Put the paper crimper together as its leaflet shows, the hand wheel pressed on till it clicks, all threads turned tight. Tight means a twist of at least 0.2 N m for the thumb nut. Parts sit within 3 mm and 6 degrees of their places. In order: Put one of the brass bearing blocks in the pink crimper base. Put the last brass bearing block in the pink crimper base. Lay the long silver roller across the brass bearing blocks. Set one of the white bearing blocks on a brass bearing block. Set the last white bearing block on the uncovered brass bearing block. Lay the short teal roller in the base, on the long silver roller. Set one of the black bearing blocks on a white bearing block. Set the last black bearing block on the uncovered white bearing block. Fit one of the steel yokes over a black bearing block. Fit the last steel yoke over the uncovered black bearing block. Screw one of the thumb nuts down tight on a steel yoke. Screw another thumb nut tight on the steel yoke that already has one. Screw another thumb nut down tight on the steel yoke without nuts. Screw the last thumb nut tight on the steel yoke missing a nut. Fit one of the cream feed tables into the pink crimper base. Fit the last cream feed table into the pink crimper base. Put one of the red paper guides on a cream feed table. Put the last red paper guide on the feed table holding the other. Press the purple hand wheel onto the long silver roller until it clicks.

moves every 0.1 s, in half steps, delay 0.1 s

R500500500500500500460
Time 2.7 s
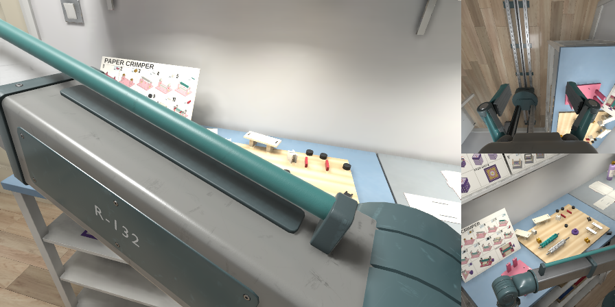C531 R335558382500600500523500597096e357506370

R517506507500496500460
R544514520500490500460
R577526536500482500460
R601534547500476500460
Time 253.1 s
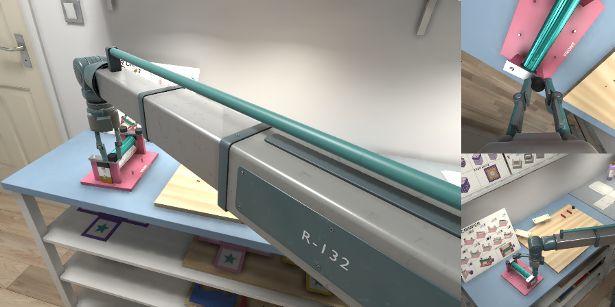C531 R423603412500600501597499522024e440546394

R500502500500640500500
R500502500500640500500
R500502500500640500500
R500502500500640500500
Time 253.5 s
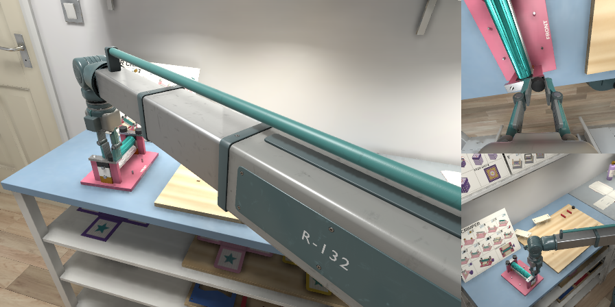C531 R423603412501600500584499446024e440546394

R500502500500640500500
R500502500500640500500
R500502500500640500500
R500502500502638501500
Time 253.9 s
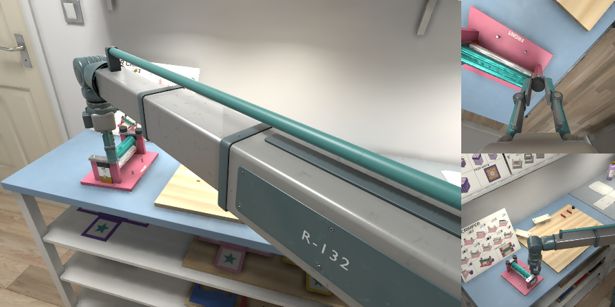C531 R423603412501600500519499402024e440546394

R500502500502622501500
R500502500500602500500
R500502500500566500500
hold
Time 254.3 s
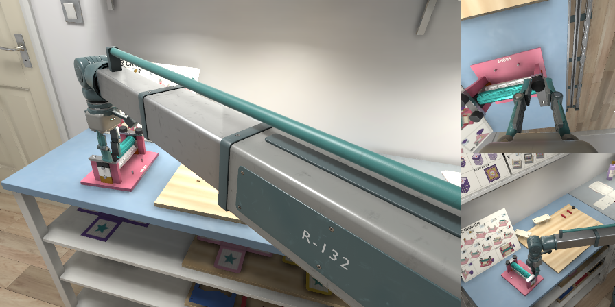C531 R423603412500600499454499411024e440546394

hold
hold
hold
R500502500500472500510
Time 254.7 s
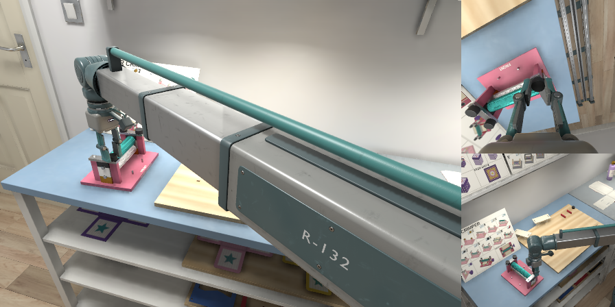C531 R423603412500600499446499416024e440546394

R500502500500442500500
R500502500500406500500
R500500500500384500500
R500498500500368500500
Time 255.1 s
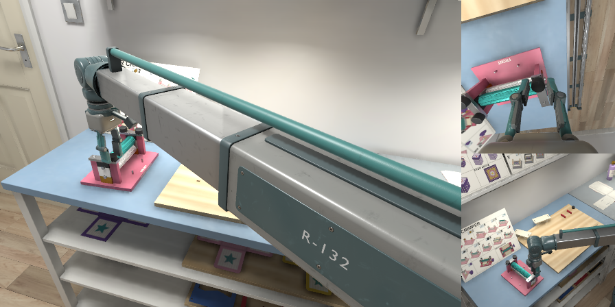C531 R423604412500600499469499405035e440547394

R500498500500362500500
R500500500500360500500
R500500500500360500500
R500500500500360500500
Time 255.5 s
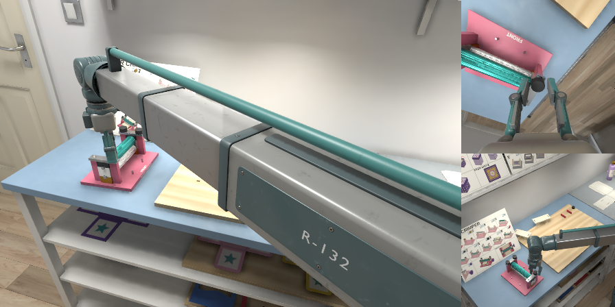C531 R423603412501600500552500415034e440546394

R500500500500360500500
R500500500500360500500
R500500500500360500500
R500500500500362500500
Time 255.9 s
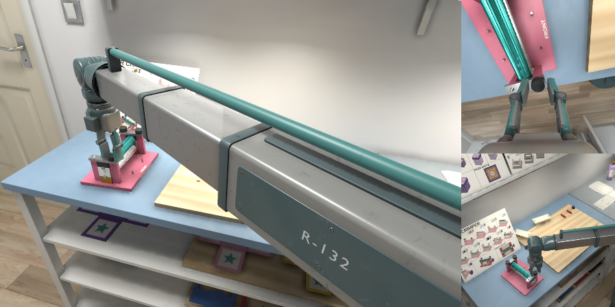C531 R423603412501600501598500478034e440546394

R500500500500362500500
R500500500500360500500
R500500500500360500500
R500500500500360500500
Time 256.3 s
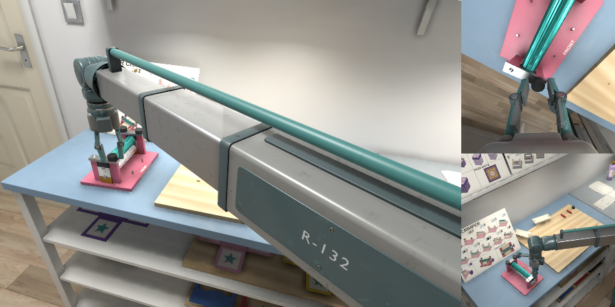C531 R423603412500600501589500546034e440546394

R500500500500360500500
R500500500500360500500
R500500500500360500500
R500500500500360500500
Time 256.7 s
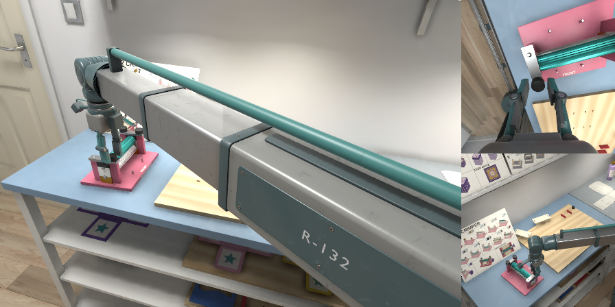C531 R423603412499600501529500596034e441546394

R500500500500360500500
R500500500500360500500
R500500500500360500500
R500500500500360500500
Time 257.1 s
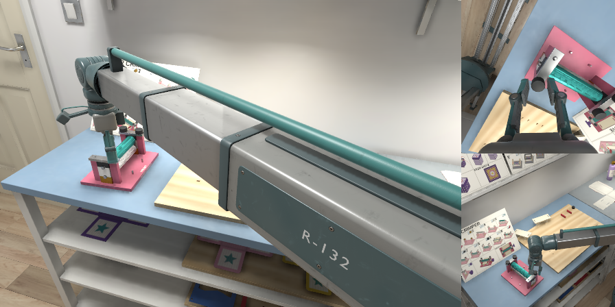C531 R423603412499600500442500582034e441546394

R500500500500364500500
R500500500500378500500
R500500500502404501480
R500500500502460501500
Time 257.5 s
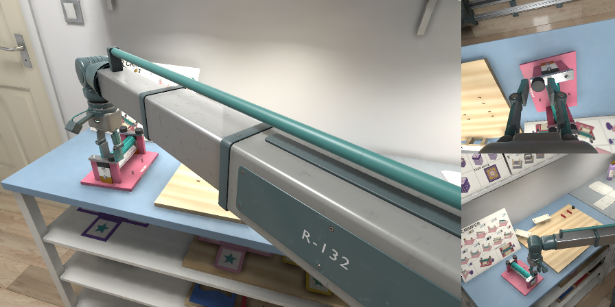C531 R423603412500600499402500521034e440546394

R500500500500520500500
R500500500500576500500
R500500500500610500500
R500500500500628500500
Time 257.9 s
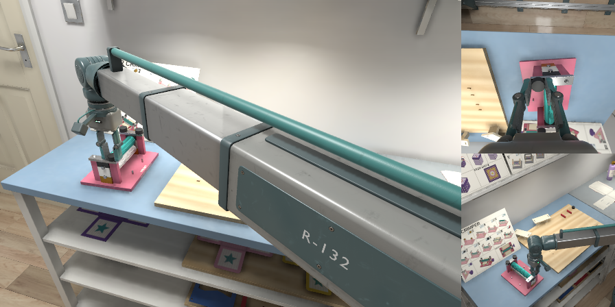C531 R423603412499600500405499532025e441546394

R500500500500634500500
R500502500500636500500
R500502500500636500500
R500502500500636500500
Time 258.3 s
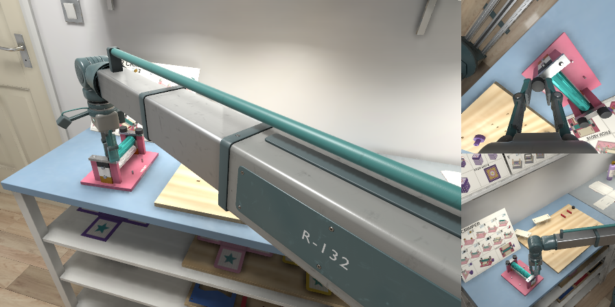C531 R423603412499600500453499589025e440546394

R500502500500636500500
R500502500500636500500
R500502500500636500500
R500502500500636500500
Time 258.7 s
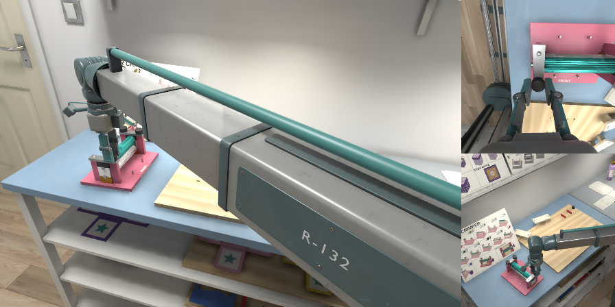C531 R423603412500600501529499596025e440546394

R500502500500638500500
R500502500500638500500
R500502500500638500500
R500502500500636500500
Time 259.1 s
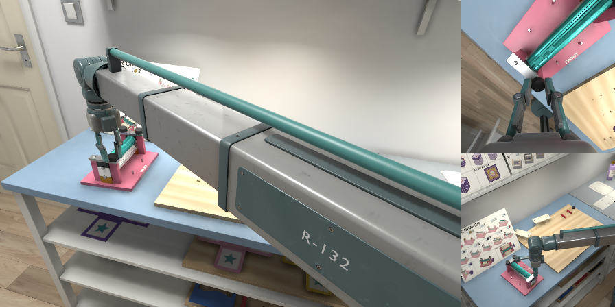C531 R423603412500600501583499556025e440546394

R500502500500636500500
R500502500500636500500
R500502500500636500500
R500502500500636500500
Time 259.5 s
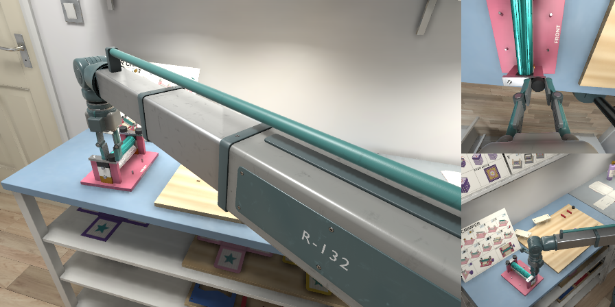C531 R423603412501600500596500471025e440546394

R500502500500636500500
R500502500500638500500
R500502500500634500500
R500502500500620500500
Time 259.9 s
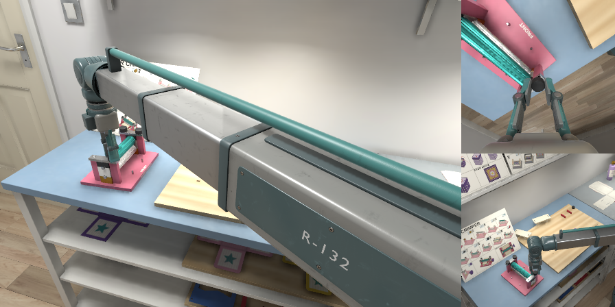C531 R423603412501600500548500412025e440546394

R500502500500598500500
R500502500500564500500
hold
hold
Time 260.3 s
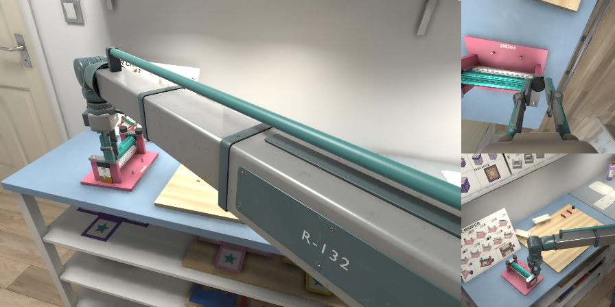C531 R423603412501600499498499400025e440546394

hold
R500502500500502500500
hold
hold
R500502500500516500500
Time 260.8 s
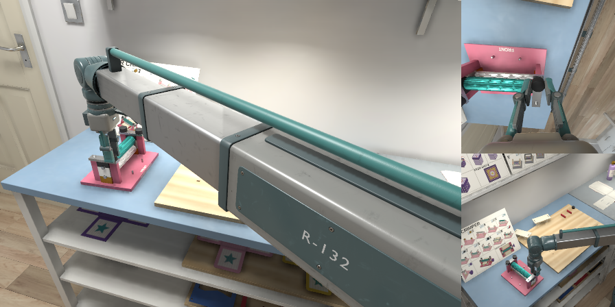C531 R423603412501600499495499400024e440546394

R500502500500530500500
R500502500500528500500
hold
hold
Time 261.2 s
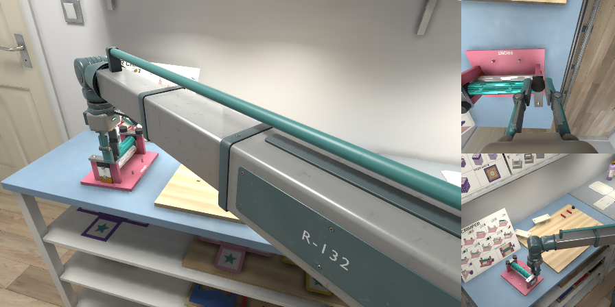C531 R423603412500600499483500402024e440547394

hold
R500502500500502500500
hold
hold
R500502500500512500500
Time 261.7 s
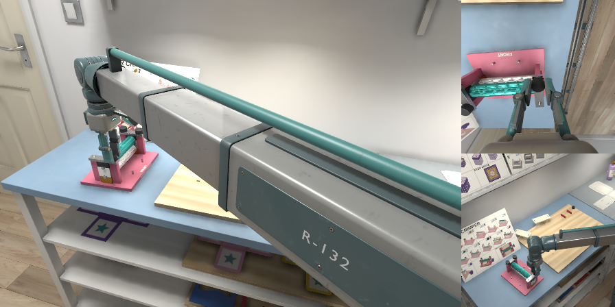C531 R423604412500600499481500402024e440547394

R498502499500522500500
R498502499500522500500
hold
R500500500
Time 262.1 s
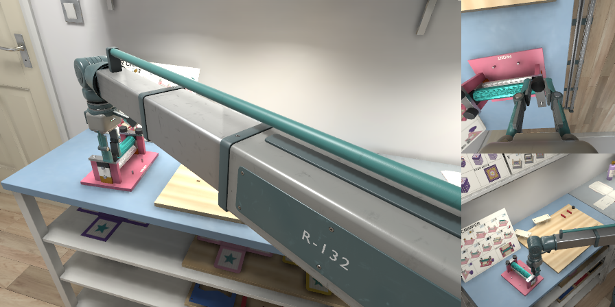C531 R423604412500600500472500404024e440547394

hold
hold
R500500500500514500500
R500500500500526500500
R500500500500526500500
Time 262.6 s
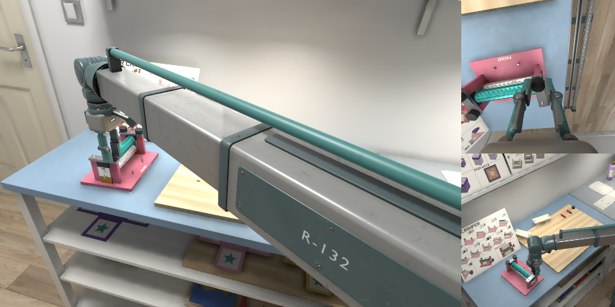C531 R423604412500600499466500406024e440547394

hold
hold
hold
hold
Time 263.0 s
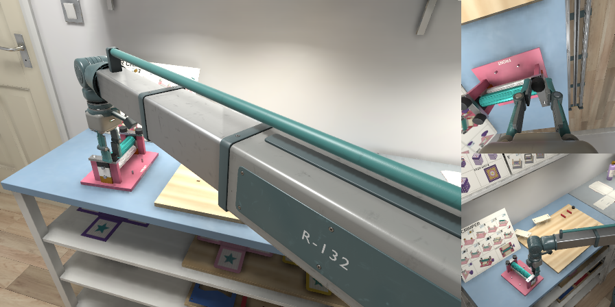C531 R423604412500600499460500408024e440547394

R500500500500502500514
hold
hold
hold
hold
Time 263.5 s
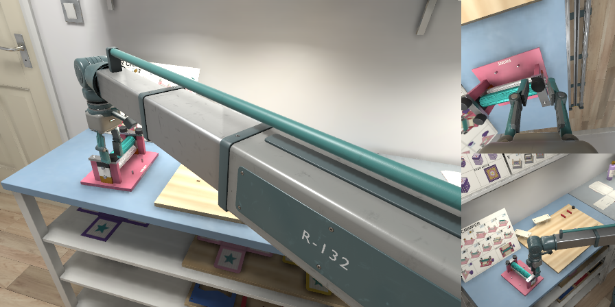C531 R423604412500600499459500409038e440547394

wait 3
R506468502500496500500
R519440503500492500506
R554430509500480500500
R588446515500468500500
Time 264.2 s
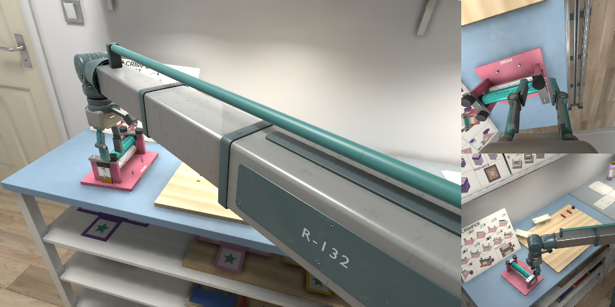C531 R424600413500600499461500408038e441543394

R615476521500456500500
R628498524500452500500
R630510524500450500500
R632514525500450500500
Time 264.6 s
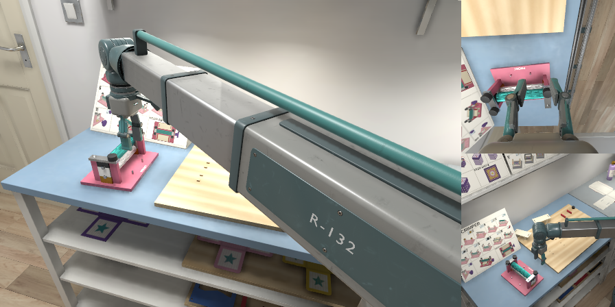C531 R441593415500600500481500402044e456538396

R633514523500448500500
R633514523500448500500
R633516523500448500500
R632516525500450500500
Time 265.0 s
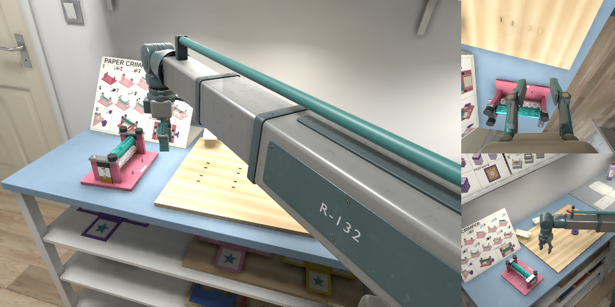C531 R465596420500600500514500401044e481540399

R632516525501450498500
R632516525501450498500
R632516522501450498500
R632514522500450500500
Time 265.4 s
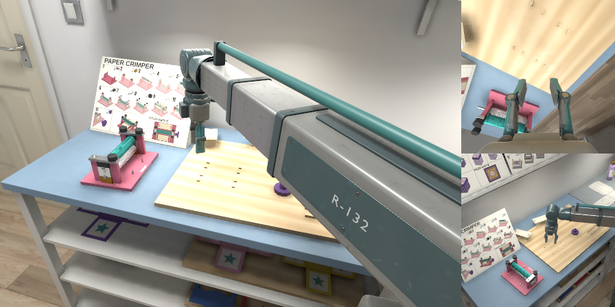C531 R487599424500600500542500409044e501543401

R632514522500448500500
R632514525500448500500
R632516525501448498500
R632516525501450498500
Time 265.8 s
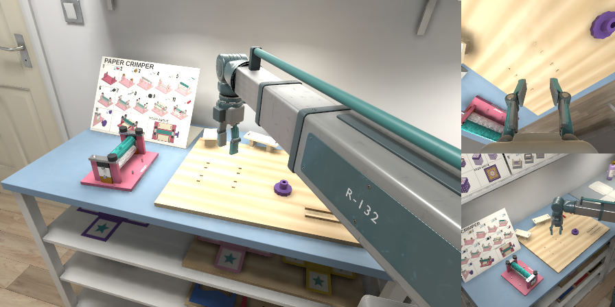C531 R507601427499600500564500423044e515544403

R632516525499450497500
R633514523498450499500
R633514523500450500500
R632514522500450500500
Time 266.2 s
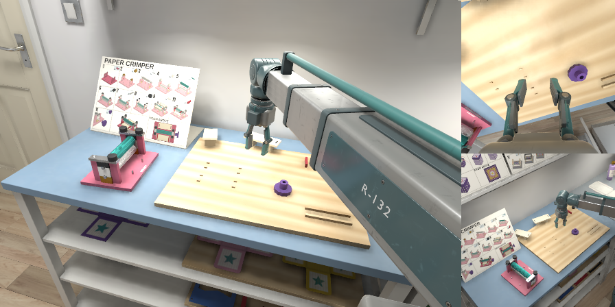C531 R532604431500600499585500448044e539547407

R630516524501448498500
R632516525501448498500
R632516525501448498500
R633514523500450500500
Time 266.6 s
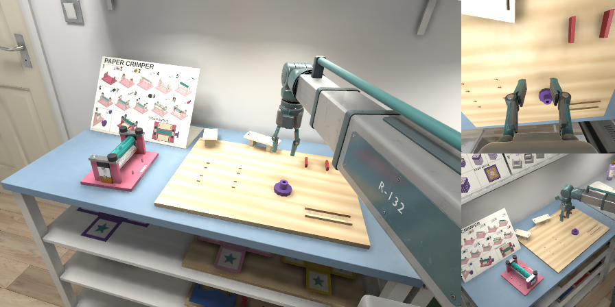C531 R554606435500600500597500475044e558549411

R630514524500450500500
R632514525500450500500
R632516525501450498500
R633516523501450498500
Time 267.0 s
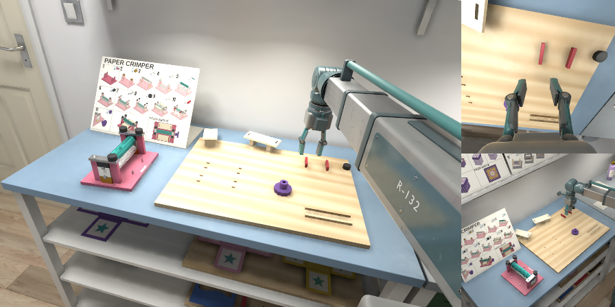C531 R576609439499600500600501504044e577551415

R632516522501450498500
R627514521500450500500
R611512520498456499500
R590510516499464497500
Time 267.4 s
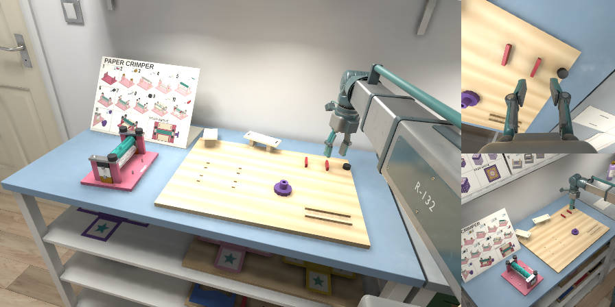C531 R595611442499600500596501528044e591553417

R556506510501478498500
R528502504
hold
hold
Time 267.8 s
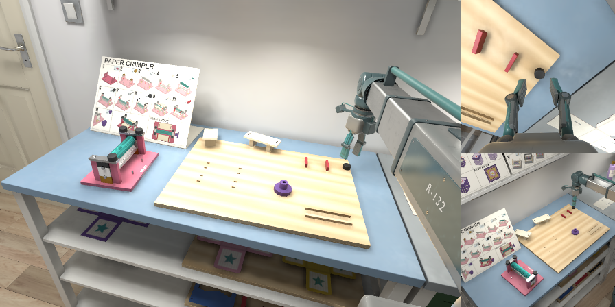C531 R607612444500600500590500544044e601554420

hold
R501522503
R501544503
R501560503
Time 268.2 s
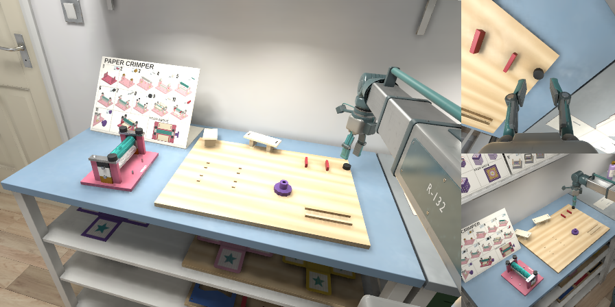C531 R607615444500600500590500544044e601556420

R500558500
R500542500
R500526500
hold
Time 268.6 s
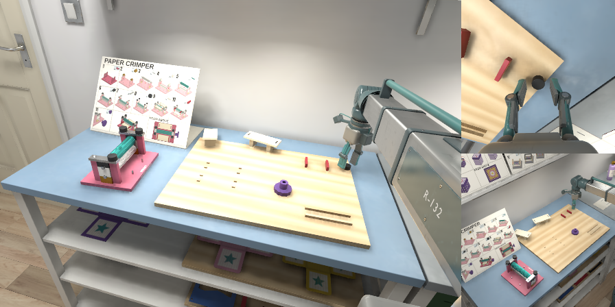C531 R607623444500600500590500543044e601563420

R500504500
hold
R500500500500500500460
R500500500500500500460
R500500500500500500460
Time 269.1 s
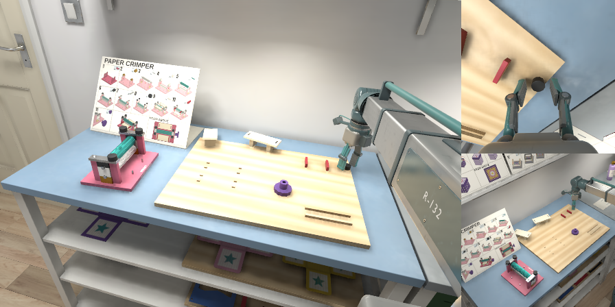C531 R607623444500600500590500543043e601564420

hold
R500500500500500500465
hold
hold
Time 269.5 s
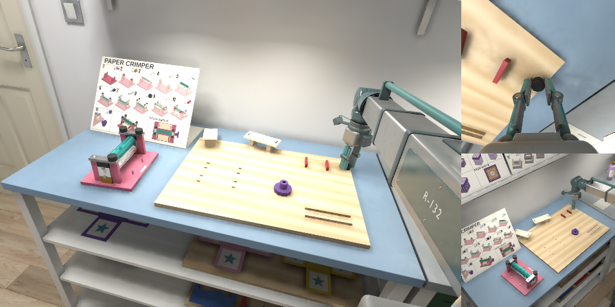C531 R607623444500600500590500543025e601564420

hold
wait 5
R496468499500498500500
R487438498500496500500
R458418494500484500500
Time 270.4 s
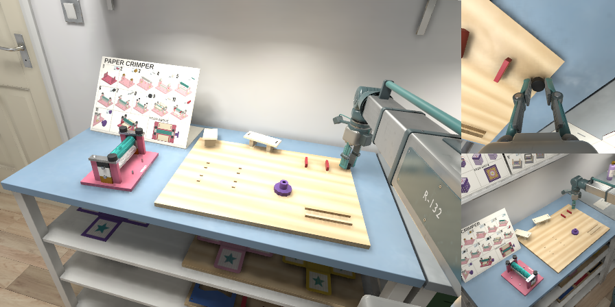C531 R606619444500600500590500544025e601560420

R427422488498474499500
R398442483498462499500
R382466480500456500500
R373482479499452502500
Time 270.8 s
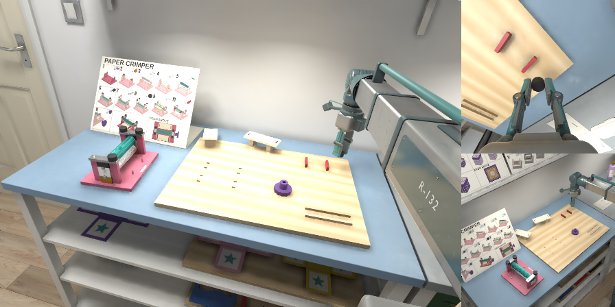C531 R592609442501600500580499560025e588551418

R368488478499452502500
R367490480499452502500
R367490480500452500500
R370490479502452501500
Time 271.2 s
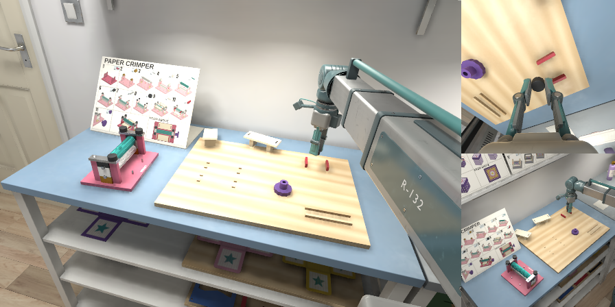C531 R570607439501600500560500580025e569549414

R370488479502452501500
R370488479499452502500
R368488478499450502500
R368490478499450502500
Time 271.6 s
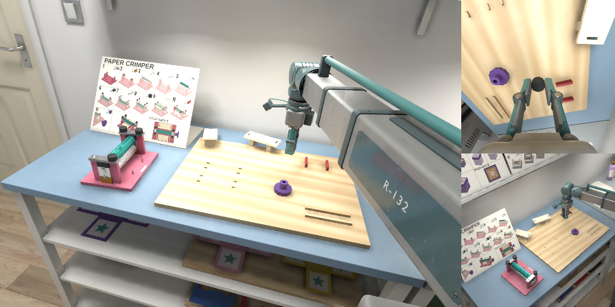C531 R548605436500600500536500593025e550548411

R368490478500452500500
R368490478500452500500
R368490478500452500500
R368490478499452502500
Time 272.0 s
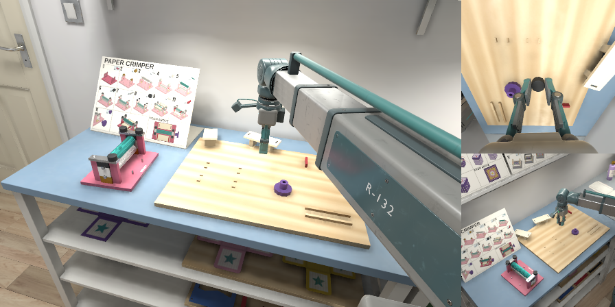C531 R529603433501600500512500599025e536547408

R368490478499452502500
R369490481499452502500
R367488480499452502500
R368488478501452503500
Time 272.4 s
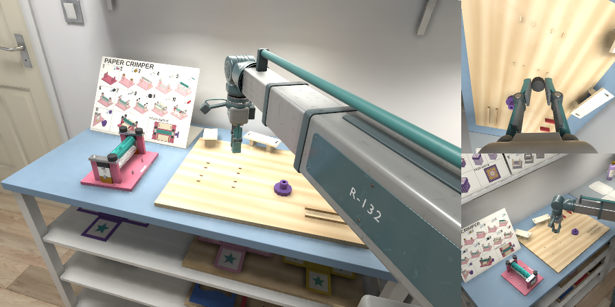C531 R504601429501600500481500598025e512545406

R368488478501452503500
R368490478500450500500
R370490479500450500500
R370490479500452500500
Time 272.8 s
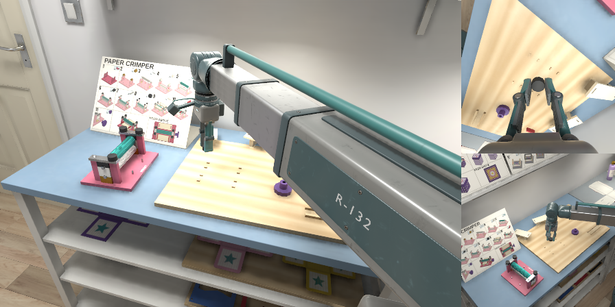C531 R485600426500600500457500590025e498543404

R370488479499452502500
R368488478499452502500
R368488478499452502500
R368490478500452500500
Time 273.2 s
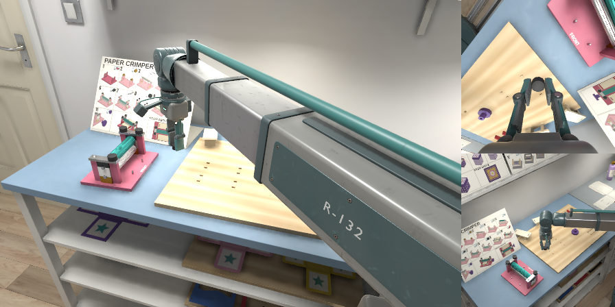C531 R461598422500600500431500573025e474541401

R368490478500452500500
R367490480499452502500
R367490480499452502500
R368490478501452503500
